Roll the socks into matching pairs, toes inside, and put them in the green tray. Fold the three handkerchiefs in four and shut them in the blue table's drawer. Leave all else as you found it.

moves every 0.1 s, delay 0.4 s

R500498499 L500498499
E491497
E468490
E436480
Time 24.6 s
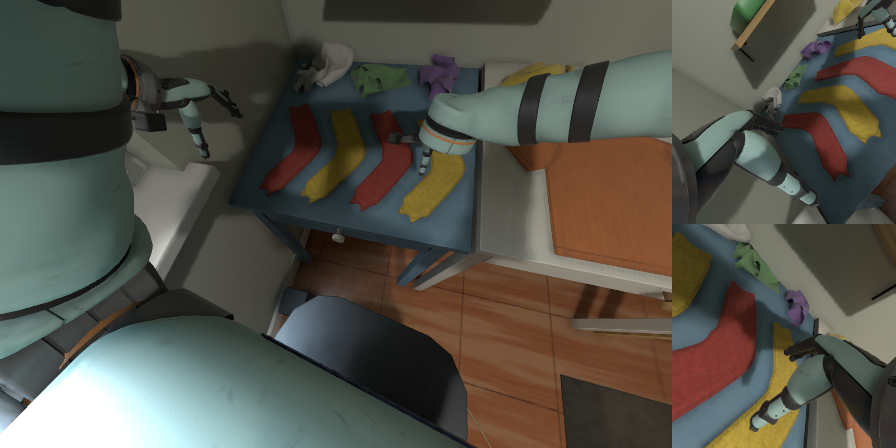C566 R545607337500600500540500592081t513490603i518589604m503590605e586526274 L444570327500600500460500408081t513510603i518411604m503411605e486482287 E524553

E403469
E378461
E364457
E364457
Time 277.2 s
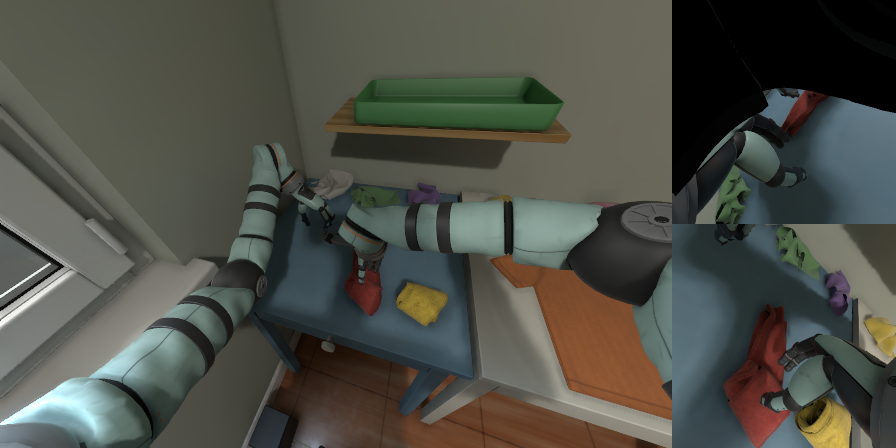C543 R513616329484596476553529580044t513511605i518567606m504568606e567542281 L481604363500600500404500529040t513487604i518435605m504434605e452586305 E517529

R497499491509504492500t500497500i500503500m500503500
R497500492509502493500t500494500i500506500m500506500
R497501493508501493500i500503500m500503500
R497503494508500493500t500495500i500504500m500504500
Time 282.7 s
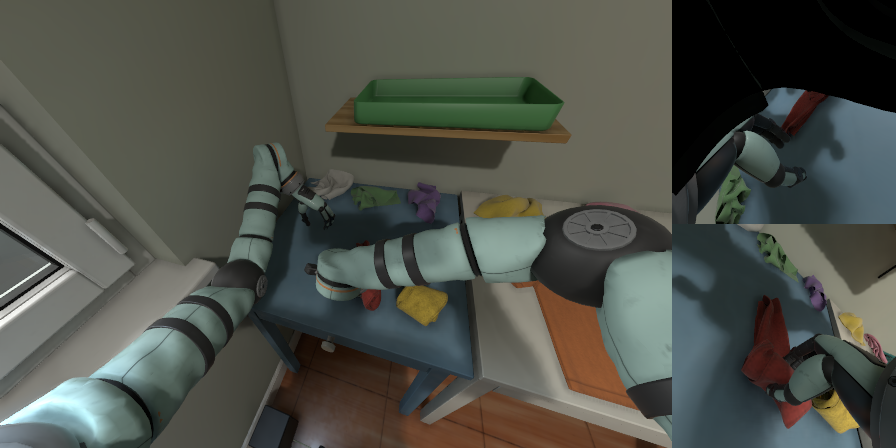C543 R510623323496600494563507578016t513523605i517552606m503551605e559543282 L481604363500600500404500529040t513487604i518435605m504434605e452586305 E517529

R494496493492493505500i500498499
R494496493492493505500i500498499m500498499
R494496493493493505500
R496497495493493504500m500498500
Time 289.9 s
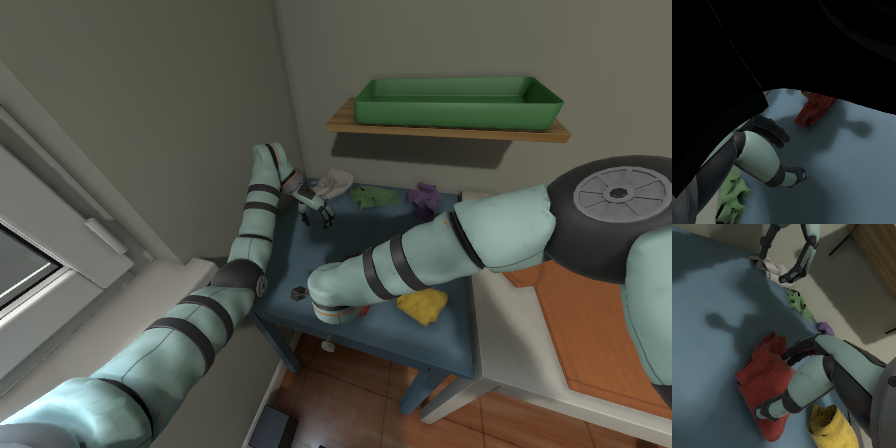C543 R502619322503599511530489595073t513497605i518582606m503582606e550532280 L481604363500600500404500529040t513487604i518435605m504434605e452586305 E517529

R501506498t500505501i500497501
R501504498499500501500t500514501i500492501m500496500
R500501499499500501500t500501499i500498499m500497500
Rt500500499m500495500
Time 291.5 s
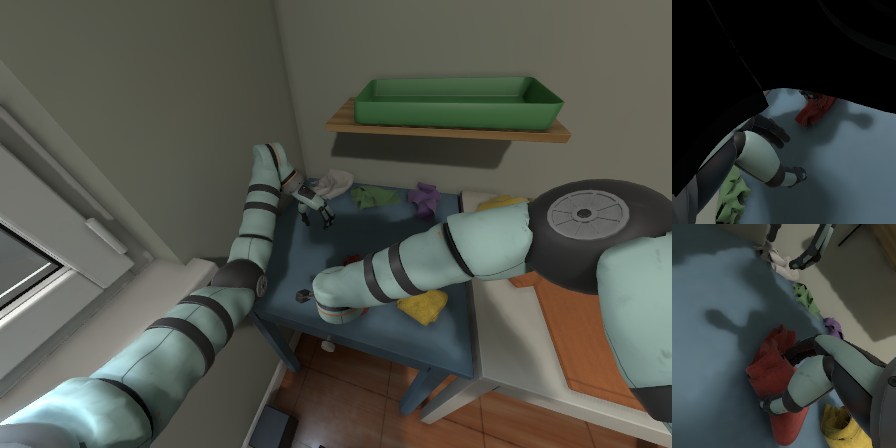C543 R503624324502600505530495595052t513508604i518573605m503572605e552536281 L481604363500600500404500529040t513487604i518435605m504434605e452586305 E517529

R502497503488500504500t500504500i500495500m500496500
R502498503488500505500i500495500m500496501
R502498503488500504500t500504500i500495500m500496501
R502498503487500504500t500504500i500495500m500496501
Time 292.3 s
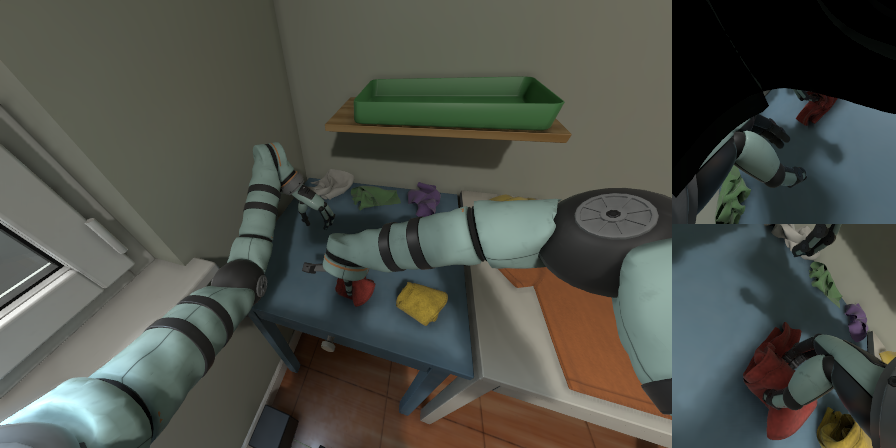C543 R504623326493597479530522593034t513516604i518563605m503562605e558539281 L481604363500600500404500529040t513487604i518435605m504434605e452586305 E517529

R502500503485500505500t500505500i500497501m500497501
R502501503485500505500t500505500i500497501m500497501
R502501502487499505500t500505500i500497501
R501500501489499505500t500503499i500499500
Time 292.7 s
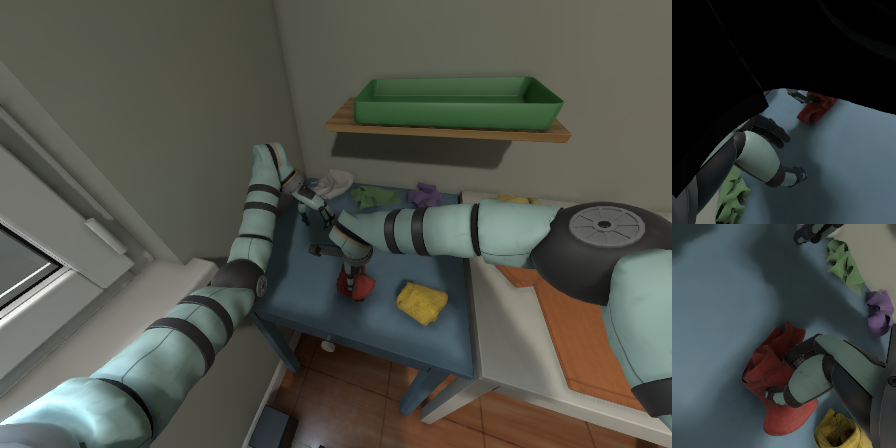C543 R504622328487591461528541587024t513520605i518557605m503555605e558543282 L481604363500600500404500529040t513487604i518435605m504434605e452586305 E517529

R501500500492500503500t501515495i500492497m500495498
R501499499495500502500t502526490i499485494m500492497
R501499498497500501500t503526489i499485493m501492496
Rt502522491i499487495m501494497
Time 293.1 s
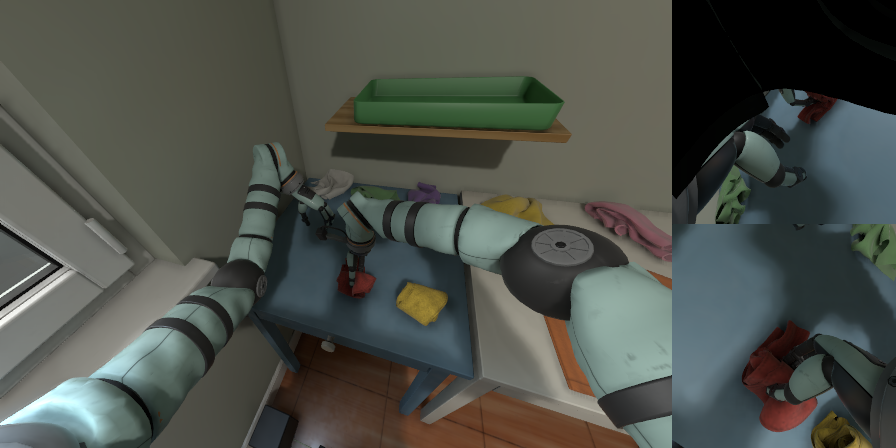C543 R505622329481578440524562574014t513524605i518551605m503550605e551551281 L481604363500600500404500529040t513487604i518435605m504434605e452586305 E517529

Rt502520492i500489496m501494498
Rt502518493i501490496m500495498
Rt502516495i501491497m500495499
Rt501513496i500493498m500496499
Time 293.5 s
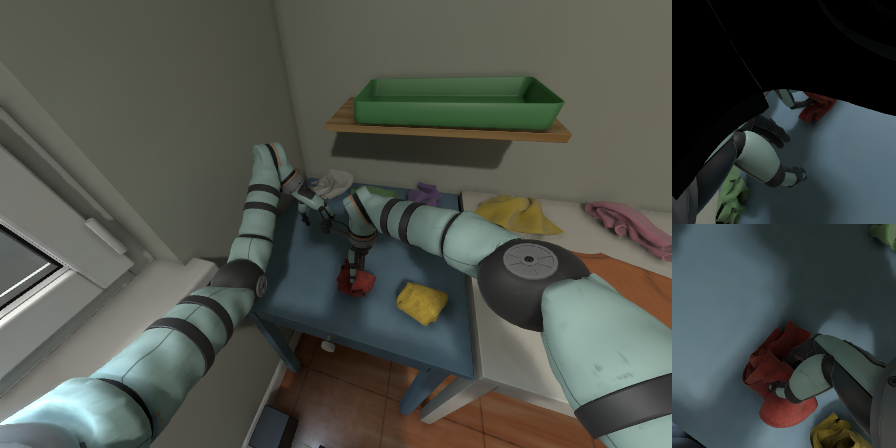C543 R505623330479573435523568569007t513528604i516548604m504548604e548554281 L481604363500600500404500529040t513487604i518435605m504434605e452586305 E517529

Rt501511497i499494498m500497499
Rt500509498i499496499
Rt500507498i500497499m500498499
R501498496t500506499i500498500m500499500
Rt500505499
Rt500504499i500498500
R501499498t500502499i500499500m500499500
Rt500503499
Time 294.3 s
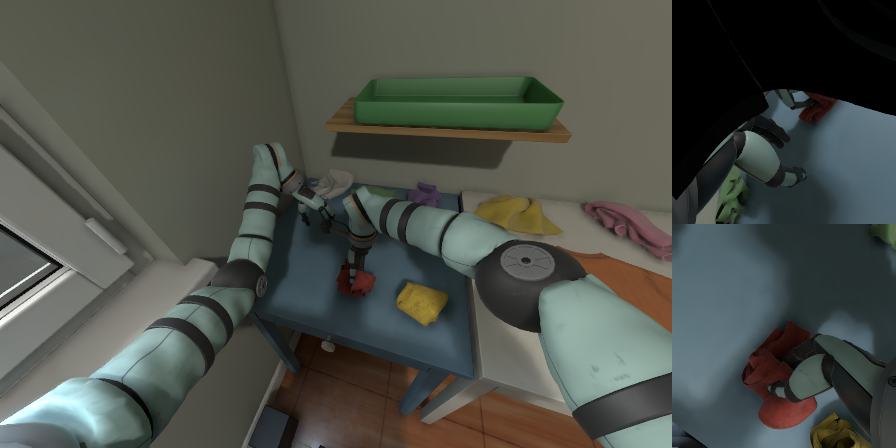C543 R505623330479573435522568570009t513527605i518549605m504548605e549553281 L481604363500600500404500529040t513487604i518435605m504434605e452586305 E517529

R501499496
R500498494498500501500
R499497491496500502500
R498496488495500502500
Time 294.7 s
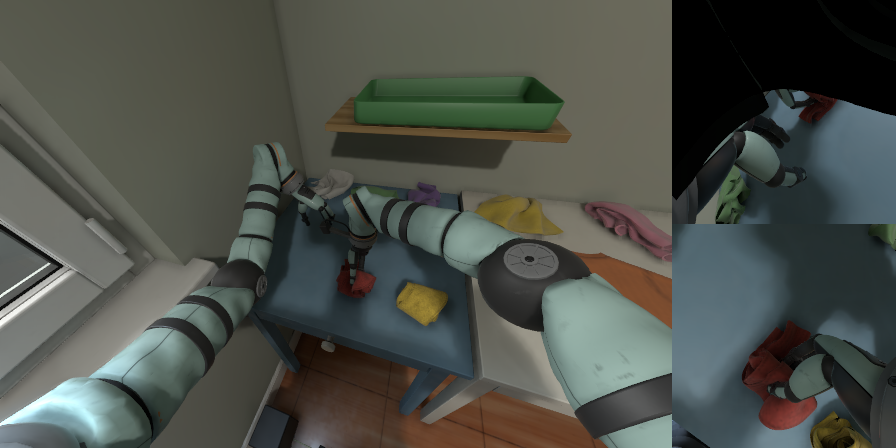C543 R505622330479573435522568570011t513526605i518549605m504549605e549553281 L481604363500600500404500529040t513487604i518435605m504434605e452586305 E517529

R498495487494500502500
R498495486493500502500
R498496486492500503500
R498496487492500503500
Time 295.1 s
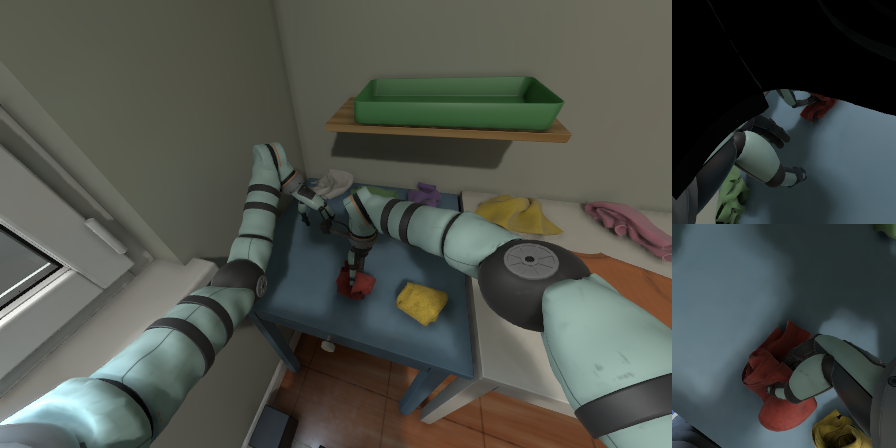C543 R504622327478570432521571567011t513525605i518549606m504548605e550553281 L481604363500600500404500529040t513487604i518435605m504434605e452586305 E517529

R498495487493500502500
R498496486493500502500
R499496488493500502500
R500497492495500502500
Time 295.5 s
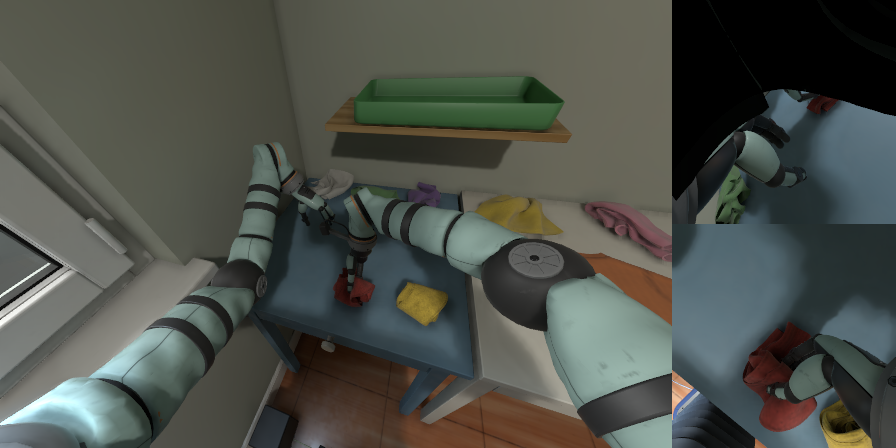C543 R503621322476561425519579559011t513525605i518549606m504549606e550554281 L481604363500600500404500529040t513487604i518435605m504434605e452586305 E517529

R501498496
R503499502501500500500
R505499507502500499500
R506500510503500499500
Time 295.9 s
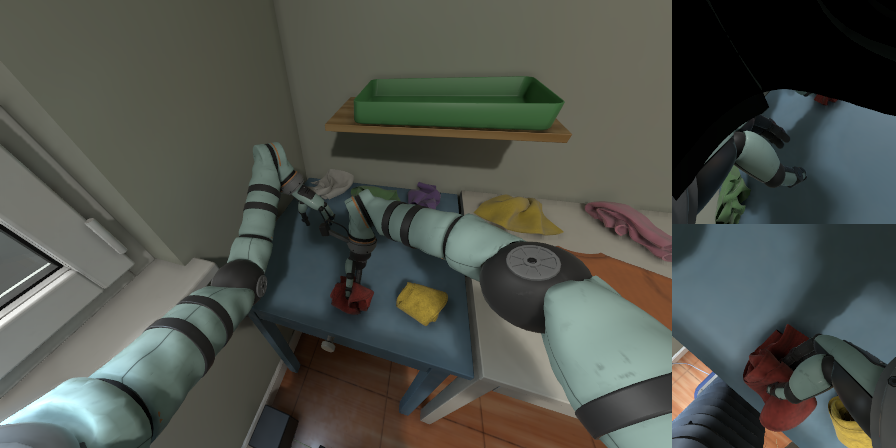C543 R502619318474553419516585550011t513525605i518549606m504549606e549555281 L481604363500600500404500529040t513487604i518435605m504434605e452586305 E517529

R506500509
R505499506502500499500
R503498503
R502498499
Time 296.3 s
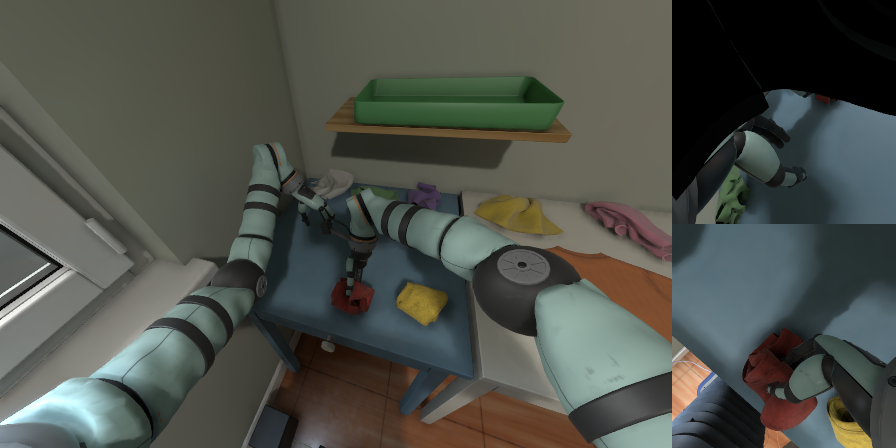C543 R503619320474553420516585551011t513525605i518549606m504549606e545557280 L481604363500600500404500529040t513487604i518435605m504434605e452586305 E517529

R502498496501500500500
hold
R502498496
hold
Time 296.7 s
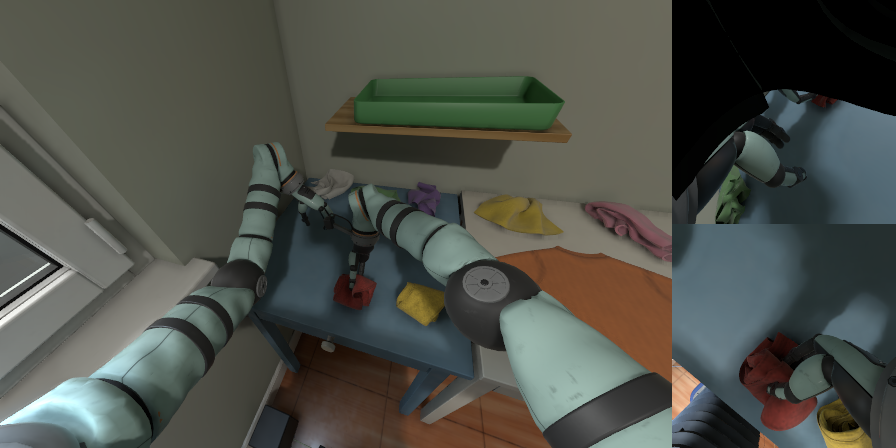C543 R504620324475556421517583553011t513525605i518549606m504549606e539560278 L481604363500600500404500529040t513487604i518435605m504434605e452586305 E517529

hold
hold
hold
R502497495
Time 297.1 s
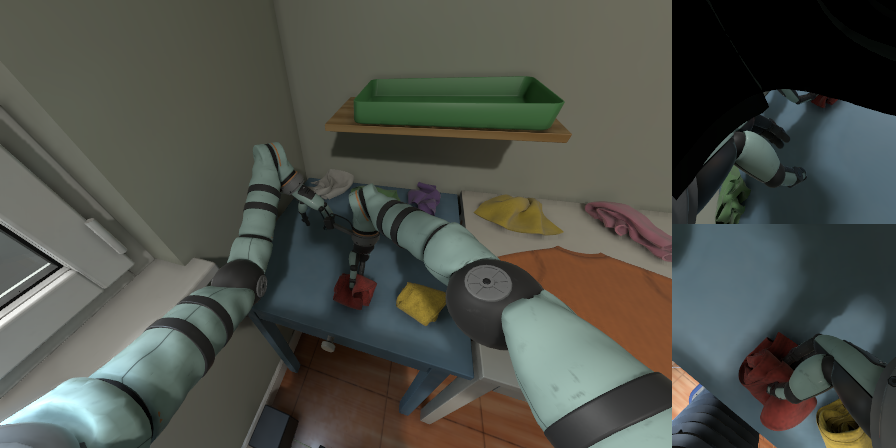C543 R504620324475556421517583553011t513525605i518549606m504549606e540559279 L481604363500600500404500529040t513487604i518435605m504434605e452586305 E517529

hold
hold
hold
hold
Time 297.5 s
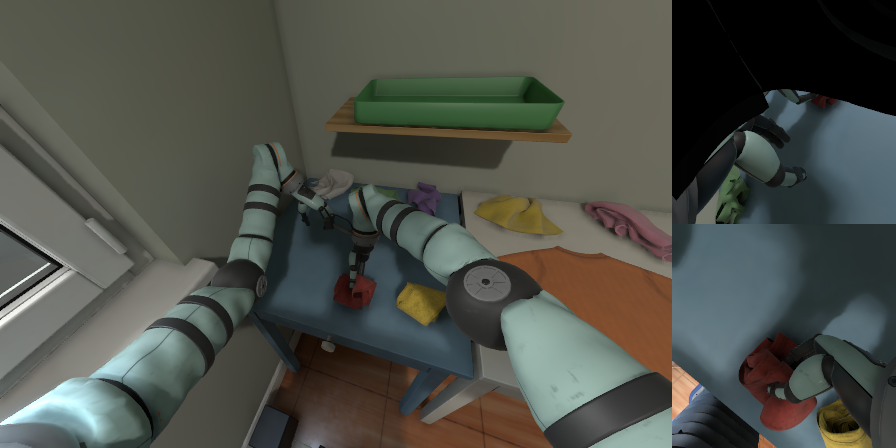C543 R504620324475556421517583553011t513525605i518549606m504549606e542558279 L481604363500600500404500529040t513487604i518435605m504434605e452586305 E517529

hold
R502498497503500499500
R502498498506500498500t500503500i500500499m500500499
R503497500509500497500t500501500i500502500m500503500
R503497501512500496500i500503500m500503500
R502497501514500496500t500497499i500506500m500507500
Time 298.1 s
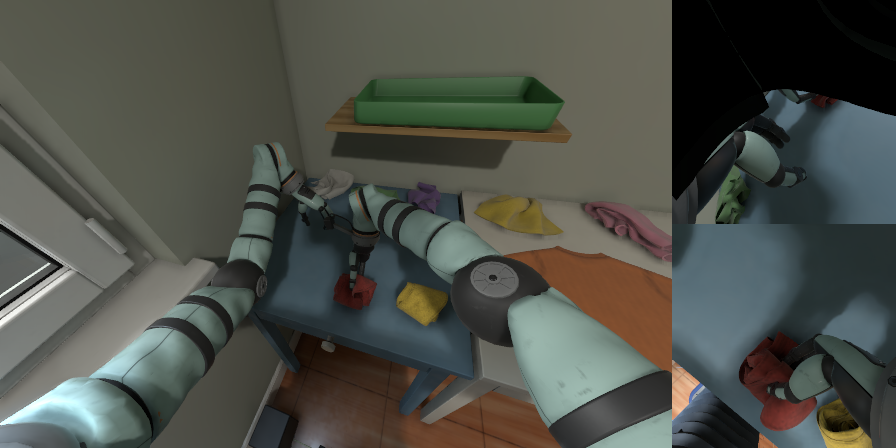C543 R504620324475558422518582555011t513525605i518549606m504549606e544557280 L481604363500600500404500529040t513487604i518435605m504434605e452586305 E517529

R502498501514500496500t500500499i500502499m500503499
R502497501513500496500t500495499i500506499m500506499
R501498501513500496500t500497500i500502500m500502500
R501498500514500496500t500494499i500505500m500504500
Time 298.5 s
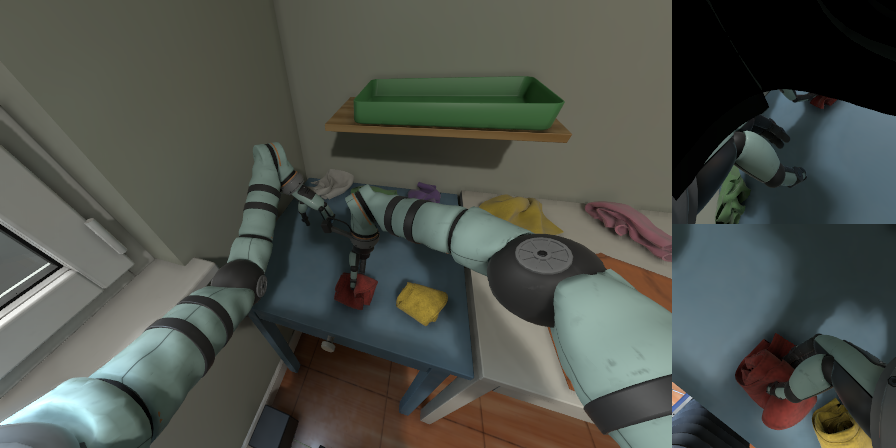C543 R505620325479571433522570568016t513525605i518553606m504553606e553550281 L481604363500600500404500529040t513487604i518435605m504434605e452586305 E517529

R501497500515500496500t500497500
R501498500514500496500t500497500i500503500m500504500
R501498500513500496500t500497500i500503500
R501498500512500496500t500497500i500503500m500503500
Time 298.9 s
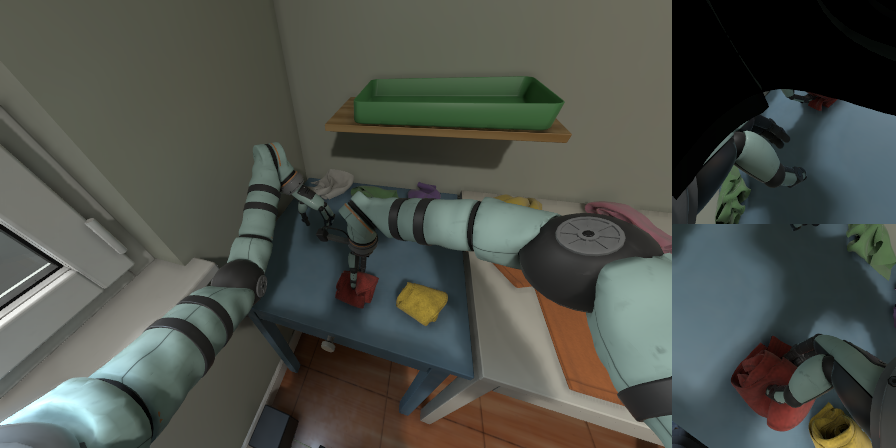C543 R505620327484585449526553581024t512521604i518558605m504557605e558544282 L481604363500600500404500529040t513487604i518435605m504434605e452586305 E517529

R501498500510500497500i500503500m500503500
R501499499507500498500t500497500i500503500m500503500
R501498499504500498500i500503500m500503500
R501494498t500495500i500504500m500504500
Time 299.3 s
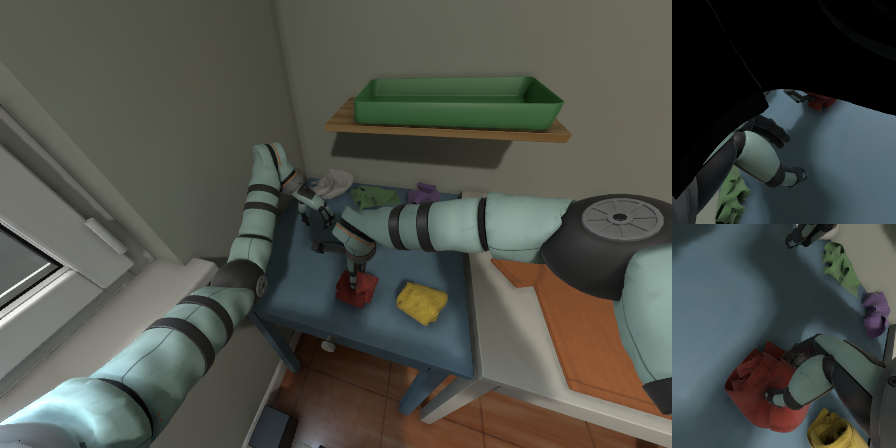C543 R506620328490594468529534590032t512517604i518561605m504561605e559539281 L481604363500600500404500529040t513487604i518435605m504434605e452586305 E517529

R500490497500500500500t500497500m500503500
R500487497499500501500t501494500i500506500m500506500
R500485497t501498500i500502500m500502500
R500487498499500500500t500495500i500505500m500505500
